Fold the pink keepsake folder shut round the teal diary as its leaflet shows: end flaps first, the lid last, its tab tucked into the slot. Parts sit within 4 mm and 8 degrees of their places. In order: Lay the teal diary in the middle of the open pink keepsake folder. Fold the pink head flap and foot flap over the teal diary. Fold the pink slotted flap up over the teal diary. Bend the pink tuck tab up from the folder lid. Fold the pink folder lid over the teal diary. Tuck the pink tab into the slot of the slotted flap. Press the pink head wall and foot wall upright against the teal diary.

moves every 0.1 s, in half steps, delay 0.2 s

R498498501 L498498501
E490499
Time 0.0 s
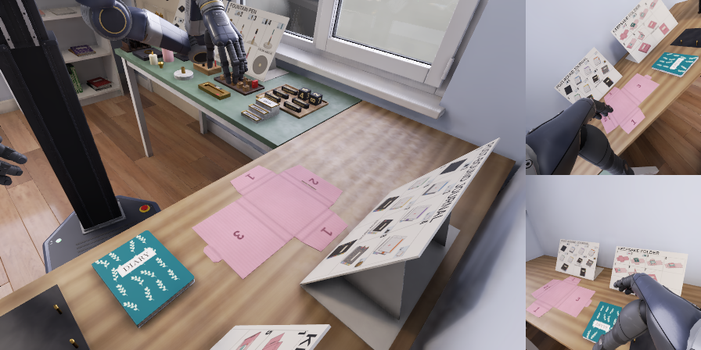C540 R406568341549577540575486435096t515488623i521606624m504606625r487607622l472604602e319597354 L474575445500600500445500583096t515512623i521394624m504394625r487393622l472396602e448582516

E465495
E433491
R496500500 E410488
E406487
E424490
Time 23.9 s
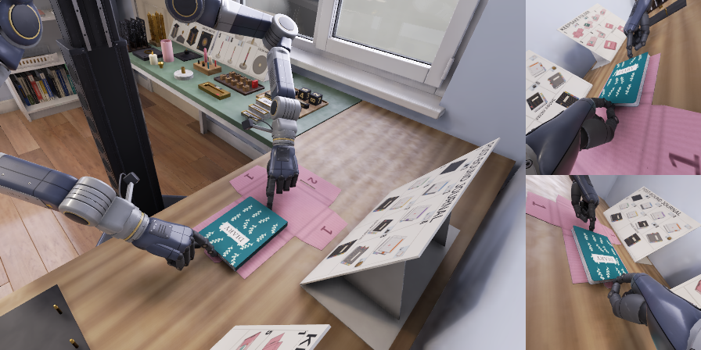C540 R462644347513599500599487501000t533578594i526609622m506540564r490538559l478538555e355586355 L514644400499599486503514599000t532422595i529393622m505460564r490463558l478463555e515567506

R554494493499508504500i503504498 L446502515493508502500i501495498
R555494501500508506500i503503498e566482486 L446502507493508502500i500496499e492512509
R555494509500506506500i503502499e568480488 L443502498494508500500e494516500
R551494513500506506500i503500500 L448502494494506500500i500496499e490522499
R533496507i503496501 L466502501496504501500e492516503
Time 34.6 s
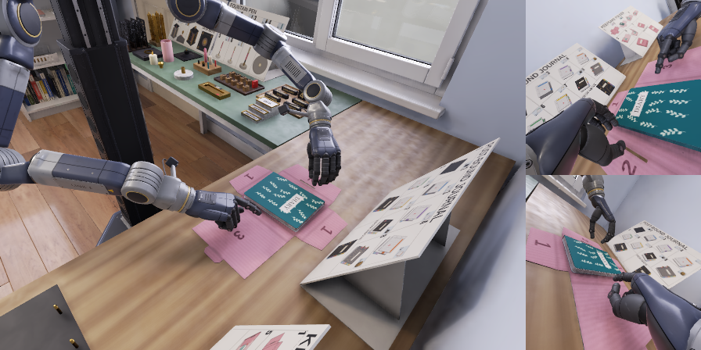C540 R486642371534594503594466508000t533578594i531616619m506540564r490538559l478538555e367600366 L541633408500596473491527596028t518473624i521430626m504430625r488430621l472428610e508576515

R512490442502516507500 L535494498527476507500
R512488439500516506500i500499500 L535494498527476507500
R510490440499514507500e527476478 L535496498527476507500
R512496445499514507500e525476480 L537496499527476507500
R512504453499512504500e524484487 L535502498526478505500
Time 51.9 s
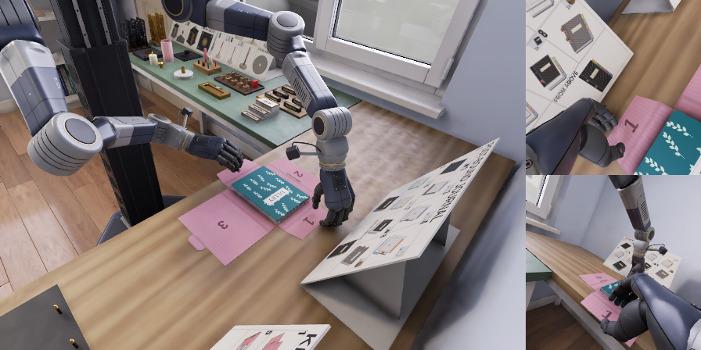C540 R483639427559581505577446466033t516522625i521570625m504570625r488570622l472573609e412583365 L542640381489596524462473588031t515476624i521429625m504430625r488430621l472428610e515556461

R500494497 L493496504
R500492497t497503500 L493492504
R500488497t497504500 L494486503i501503500
R500484497t497505500 L494482503i501505500
R500488497t497506499
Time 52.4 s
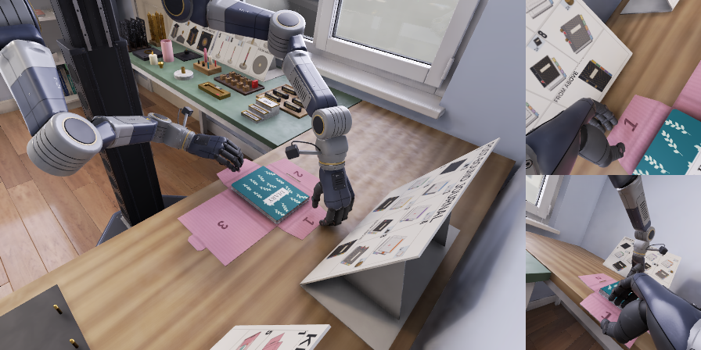C540 R483638427559581505577446466034t516521624i521570625m504570625r488570622l472573609e411582365 L542639381490596525462473588033t515476624i521427626m504430625r488430621l472428610e516555461

Li500507499
Rt497506499
Rt497507499 L494498503i500508498
Li500508498
Li500509498
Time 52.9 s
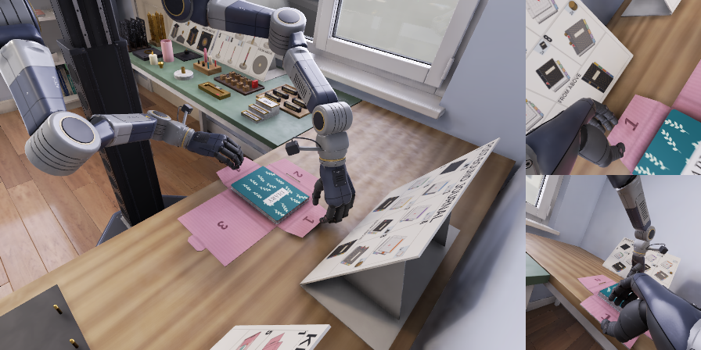C540 R483636427559581505577446466033t515522625i521570625m504570625r488570622l472573609e411581364 L542637381490596525462473588033t515476624i521427626m504430625r488430621l472428610e516554462

Rt497508498 Li500510498
R501496499
R501492499 L496494501i500510498
R503486497t498508498 L494488503i500511498
R504480493e504486493 L493482507
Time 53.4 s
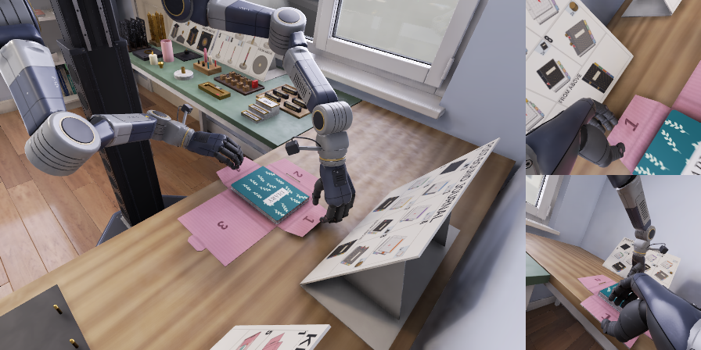C540 R483636427559581505577446466032t515522625i521570625m504570625r488570622l472573609e411581364 L542637381490596525462473588032t515476624i521427626m504430625r488430621l472428610e516553462

R506476491e506482491 L490478510i500510498e504482507
R510474490 L487476513e506478508
R511474489 L487476513
R508484489t498507499 L487486510
R504494493
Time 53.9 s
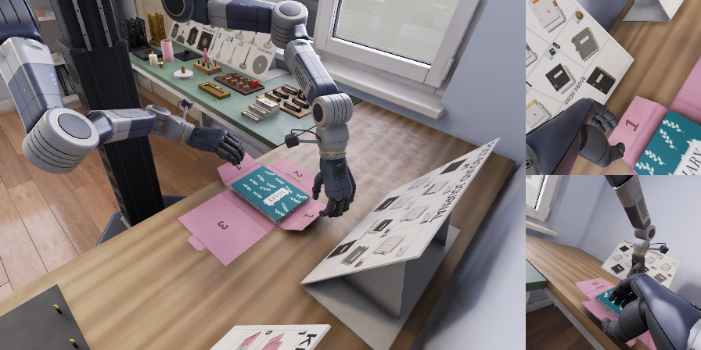C540 R484631426559581506577446466031t515524624i521570625m504570625r488570622l472573609e412578362 L541632382490596525462473589031t515476624i521430625m504430625r488430621l472428610e517549464

hold
R503500497t498505499 Li501507498
R504498496 L494502506i501506498
R508490491 L489494511
R514482486t498504500 L482486516
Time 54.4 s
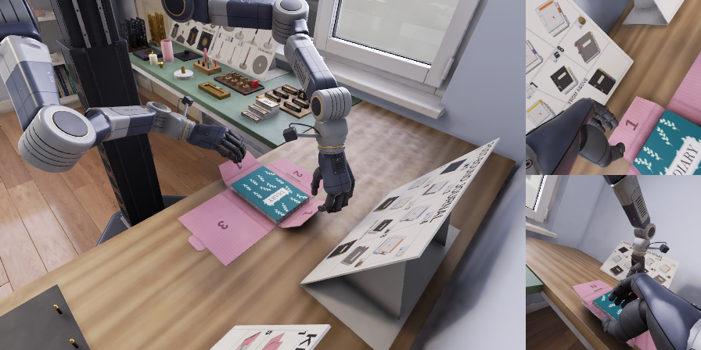C540 R485629425559581506577446466030t515525624i521570625m504570625r488570622l472573609e412577362 L540629383490596525462473588030t515476624i521432625m504430625r488430621l472428610e518548465

R517482483 L479484519i500505499
R517484483 L479486519
R514492483 L479494519i500503500
R514500486t499503499e501490496 L482500519
R514506486t499501499e503492497 L482506519i500501500
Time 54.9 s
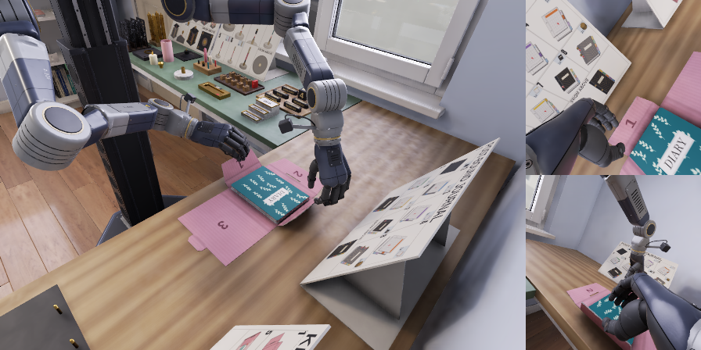C540 R488625423559581505577446466030t515525625i521570625m504570625r488570622l472573609e411574359 L538626385490596525462473589030t515476624i522433624m504430625r488430621l472428610e519544469

R513510487e501496499 L483512517
R508510491t498496501 L489514514i500499501
Rt498494501 L493512510i500496502
Rt498496501 Li500495502
Rt499497501
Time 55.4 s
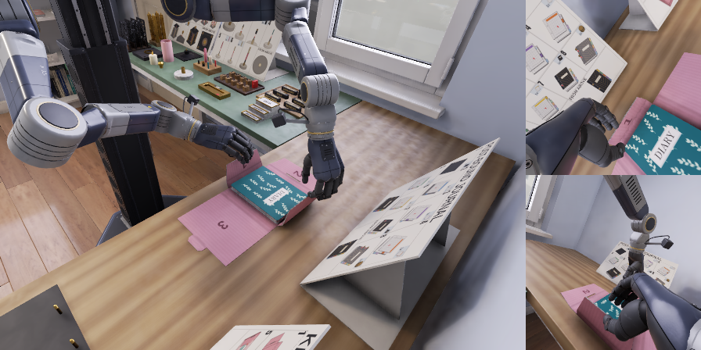C540 R491625420559581505577446466027t515528624i521570625m504570625r488570622l472573609e412572358 L534625388490596524462474589028t515476624i521436624m504430625r488430621l472428610e520542473

Li500496501
hold
Rt500501500
Li500498500
Rt500502499
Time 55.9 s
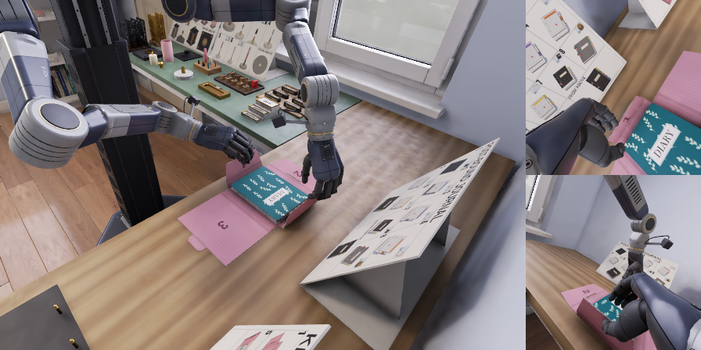C540 R491625420559581505577446466033t514522625i521570625m504570625r488570622l472573609e412572359 L534625389490596525462473589031t515476624i521431626m504430625r488430621l472428610e520542473

Rt500502499
Rt500503499
R500498497499506507500
R500496494497512517500t501503500
R497494494498516523500
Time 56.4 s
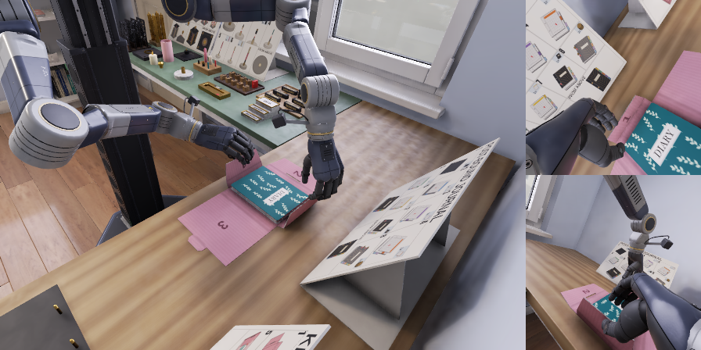C540 R491625420559581505577446466033t514522624i521570625m504570625r488570622l472573609e412573359 L534625389490596525462473589031t515476624i521429625m504430625r488430621l472428610e520542473

R497496494498518525500
R497496494498520525500 Li500501500
R496496493498520525500e527492518
R494496494500520525500e526492519
R496498493502520524500t499502499e522496518
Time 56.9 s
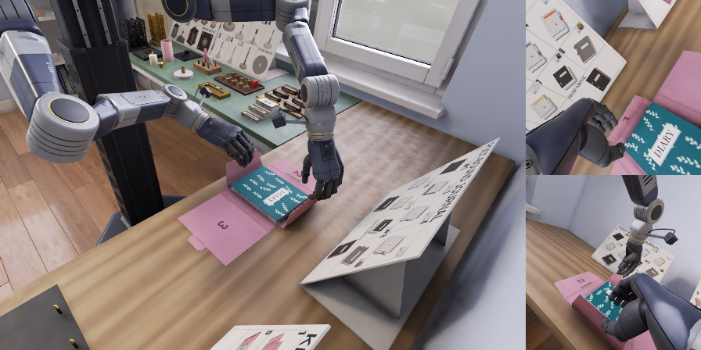C540 R490625418542591496580461455031t516524625i521570625m504570625r488570622l472573609e417572362 L534625389490596525462473589031t515476624i521429625m504430625r488430621l472428610e520542473

R496498496502514518500 Li501500500
Rt498502499
Rt498501500 Li501500501
hold
hold
